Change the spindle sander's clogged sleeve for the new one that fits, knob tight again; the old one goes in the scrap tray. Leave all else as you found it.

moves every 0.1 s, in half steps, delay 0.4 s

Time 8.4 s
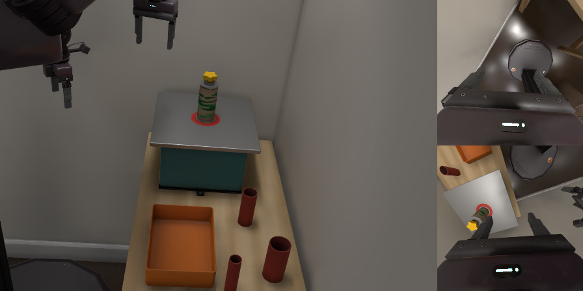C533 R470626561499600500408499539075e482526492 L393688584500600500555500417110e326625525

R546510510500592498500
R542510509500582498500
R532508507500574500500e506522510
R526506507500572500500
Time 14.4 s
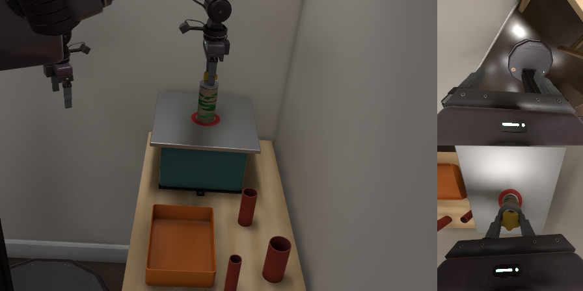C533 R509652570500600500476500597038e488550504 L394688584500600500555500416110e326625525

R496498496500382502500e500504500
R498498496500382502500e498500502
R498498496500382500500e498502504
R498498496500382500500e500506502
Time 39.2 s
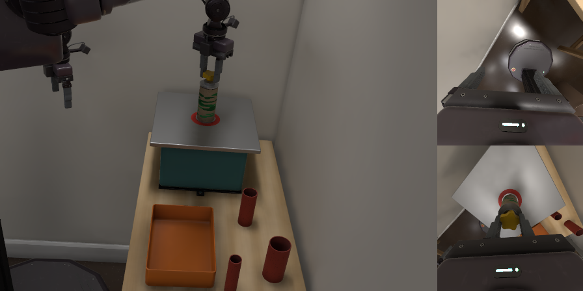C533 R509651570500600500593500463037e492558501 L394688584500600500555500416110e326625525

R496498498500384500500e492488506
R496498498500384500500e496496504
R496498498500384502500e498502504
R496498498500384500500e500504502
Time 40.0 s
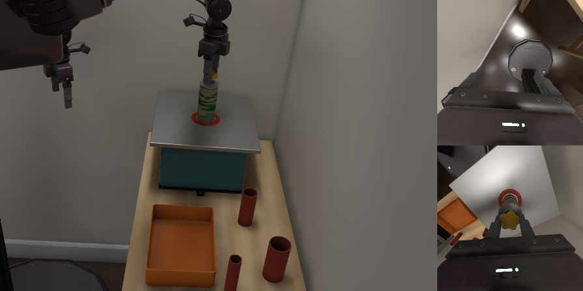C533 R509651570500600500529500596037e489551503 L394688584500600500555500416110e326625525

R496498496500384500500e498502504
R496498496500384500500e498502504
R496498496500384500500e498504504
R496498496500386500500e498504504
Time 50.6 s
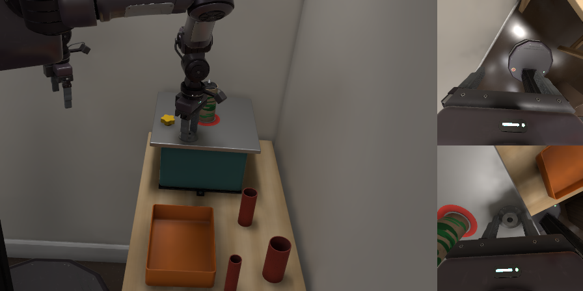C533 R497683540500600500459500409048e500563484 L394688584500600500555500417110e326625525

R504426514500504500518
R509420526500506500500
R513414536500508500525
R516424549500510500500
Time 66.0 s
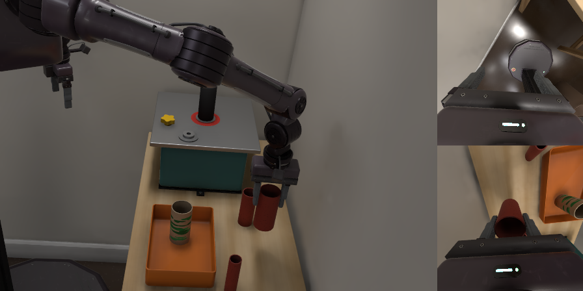C533 R549689480501600500400501501054e499579440 L394688584500600500555500417110e326625525

R463438575
R461438577
R461438577e508462552 Le502502504
R463438575e506450558
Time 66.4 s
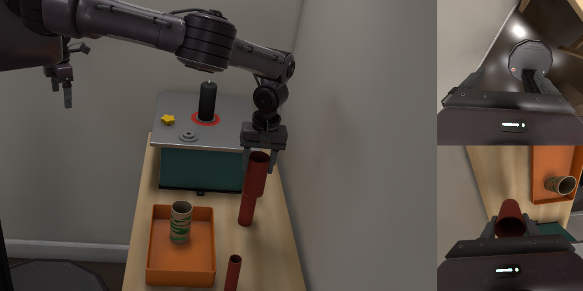C533 R542675496501600501400501501054e501573443 L394688584500600500555500417110e326625525

R463436575e502450560
R461438575e496446564
R463438573e492450564
R463436575e488452566
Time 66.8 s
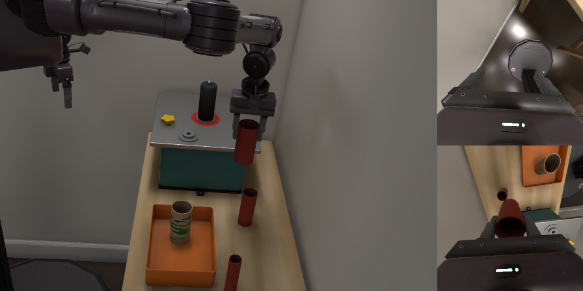C533 R534662513500600500400500502054e502567451 L394688584500600500555500416110e326625525

R463438575e484456569
R461440575e479456571
R461444577500500500500e475462573
R459450580e467462579
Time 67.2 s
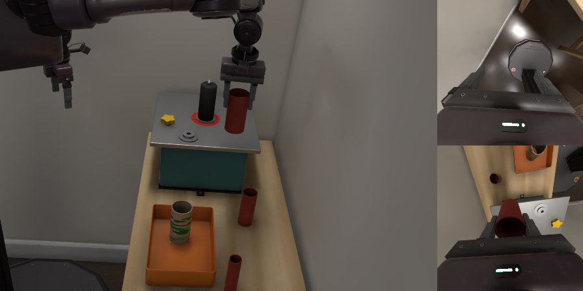C533 R527648530500600500400500501054e502556464 L394688584500600500555500416110e326625525

R459460582e463470583
R459474582500500500500e465490579
R463490577
R472508557
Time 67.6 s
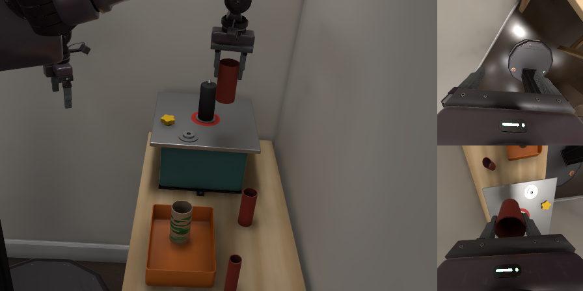C533 R519635547500600500400500502054e498546479 L394688584500600500555500416110e326625525

R481520533
R492528512
R498530500
R500520496
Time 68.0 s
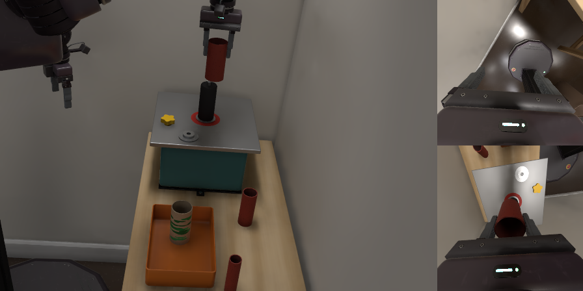C533 R510630567500600499400500502054e489543498 L393688584500600500555500417110e326625525

R500506496
hold
hold
hold
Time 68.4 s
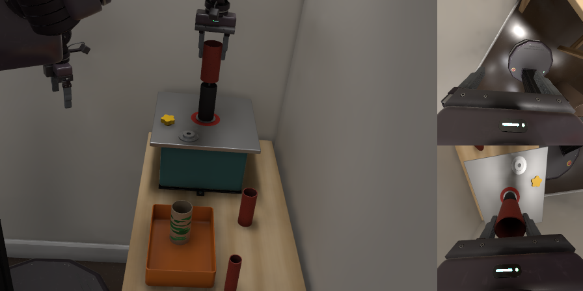C533 R508636570500600500400500502054e489547501 L394688584500600500555500416110e326625525

hold
R500500496
R500500494
R500500494
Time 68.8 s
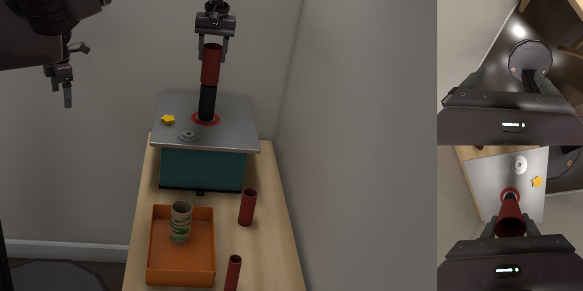C533 R509636570500600500400500502054e489547501 L393688584500600500555500417110e326625525

hold
hold
hold
R498502498
R498506498
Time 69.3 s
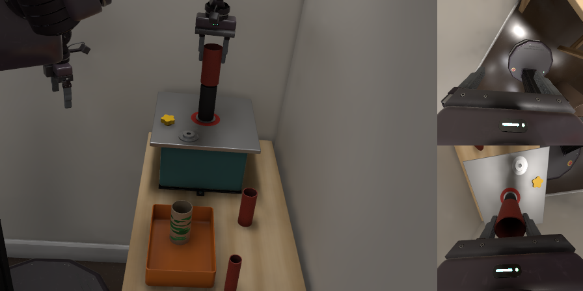C533 R509637570500600500400500502054e489547500 L393688584500600500555500417110e326625525

R498508498
R498508498
R498508498
R500508498
R500510496
R498508496
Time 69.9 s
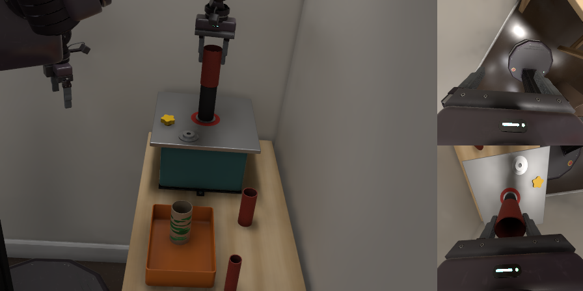C533 R509638570500600500400500502054e489548501 L393688584500600500555500417110e326625525

hold
hold
R498520498
R498542498
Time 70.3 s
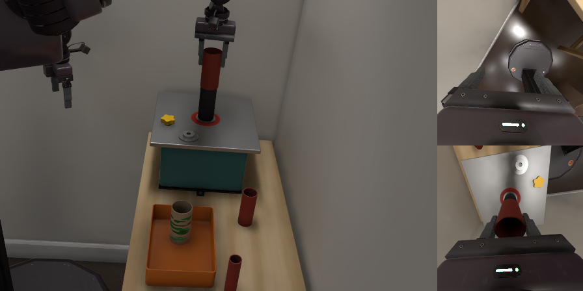C533 R509640570500600500400500502054e490549501 L393688584500600500555500416110e326625525

R500554498
R500558498
R498560496
R498556496
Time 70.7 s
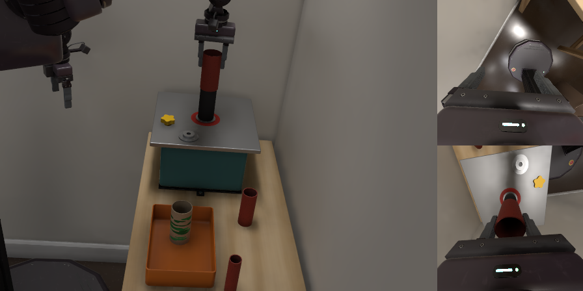C533 R509644570500600499400500502054e490552502 L393688584500600500555500416110e326625525

R498546498
R498534498
R500524498
R498520498
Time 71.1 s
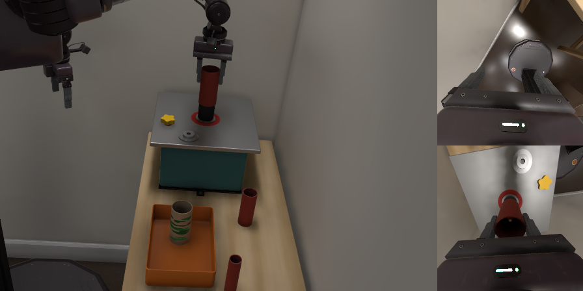C533 R509656570500600499400500502054e491557503 L394688584500600500555500417110e326625525

R498518498
R500516496500500500517
R500510496
hold
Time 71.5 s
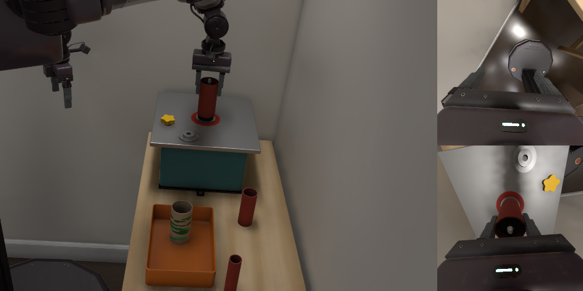C533 R509665570500600500400500502054e491563505 L393688584500600500555500416110e326625525

hold
hold
hold
hold
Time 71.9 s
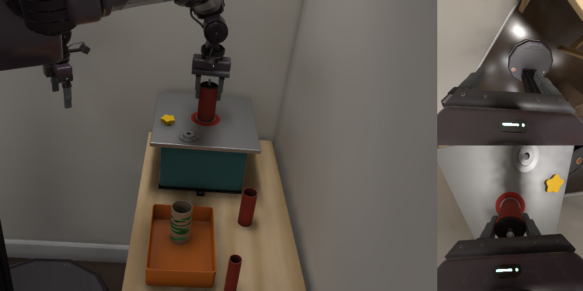C533 R509668570500600500400500502054e490565505 L393688584500600500555500417110e326625525

hold
hold
hold
R498476498
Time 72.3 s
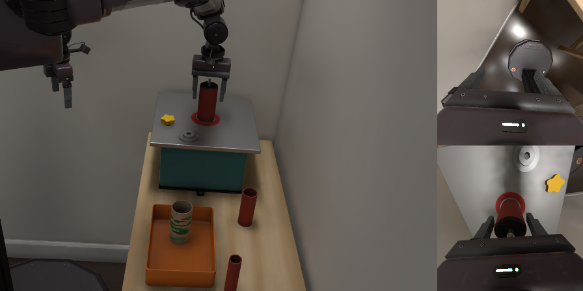C533 R509668570500600500400500502071e490565505 L394688584500600500555500416110e326625525

R498452498
R500432498
R498426496
R496432488500498500500
R491446476500496500493
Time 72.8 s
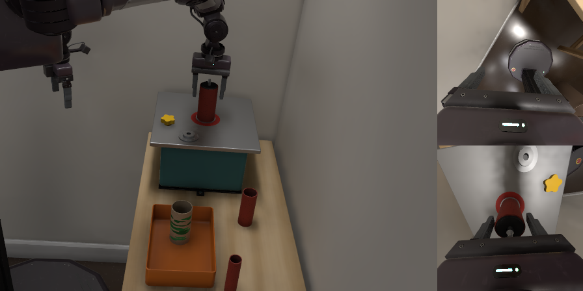C533 R509665570500600500400500502071e491564505 L394688584500600500555500417110e326625525

R482466457500490500500
R476484435500482500486
R471504421500476500500
R469520417500474502500
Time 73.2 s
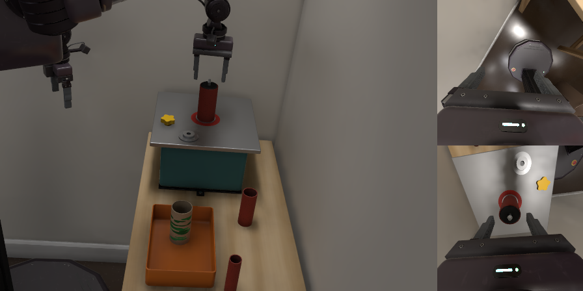C533 R508650569500600500400500500071e491555501 L393688584500600500555500417110e326625525

R471546427500474502500
R478568443500474500500e513518474
R482580455498474500500
R485578465500478500500
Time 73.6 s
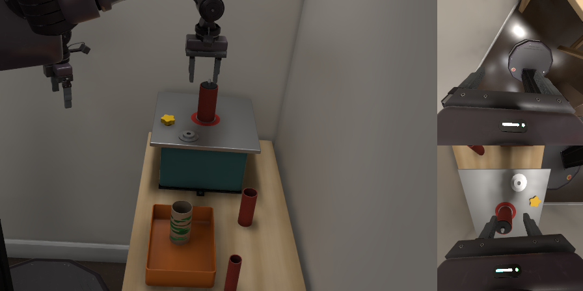C533 R503648555501600500401501486057e496549488 L393688584500600500555500417110e326625525

R489568478500486500500
R494556488500492500500
R496544494
R498532496
